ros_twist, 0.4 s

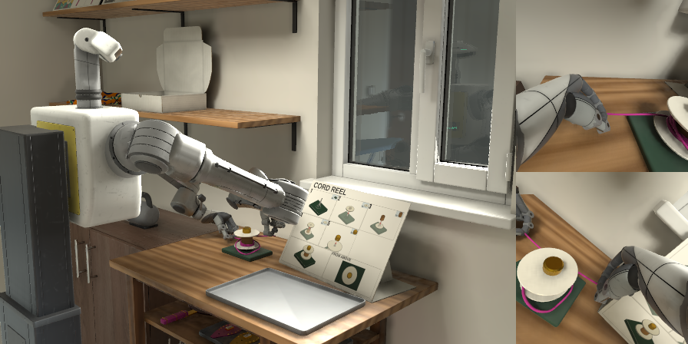R 691 -16 82, 0 0 -100, 99 12 0, 0, tips 19 47 124, 20 59 125, 7 48 68, -12 47 60. L 714 208 16, 9 -67 -73, -99 -14 0, 0, tips 19 -44 123, 20 -56 124, 7 -49 68, -11 -47 60. Base. Camera -669 -1404 673, 67 72 -19, 73 -68 -1

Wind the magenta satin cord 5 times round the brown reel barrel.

right_twist: {linear: {x: -0.052, y: -0.038, z: -0.004}, angular: {x: 0.00, y: 0.00, z: -0.04}}
right_gripper: {position: 0.000}
right_thumb: {thumb_x: 0.000, thumb_y: 0.000, thumb_z: 0.000}
right_index: {index_x: 0.000, index_y: 0.000, index_z: 0.000}
right_middle: {middle_x: 0.000, middle_y: 0.000, middle_z: 0.000}
right_ring: {ring_x: 0.000, ring_y: 0.000, ring_z: 0.000}
left_twist: {linear: {x: 0.000, y: 0.000, z: 0.000}, angular: {x: 0.00, y: 0.00, z: 0.00}}
left_gripper: {position: 0.000}
left_thumb: {thumb_x: 0.000, thumb_y: 0.000, thumb_z: 0.000}
left_index: {index_x: 0.000, index_y: 0.000, index_z: 0.000}
left_middle: {middle_x: 0.000, middle_y: 0.000, middle_z: 0.000}
left_ring: {ring_x: 0.000, ring_y: 0.000, ring_z: 0.000}
cmd_vel: {linear: {x: 0.000, y: 0.000}, angular: {z: 0.000}}
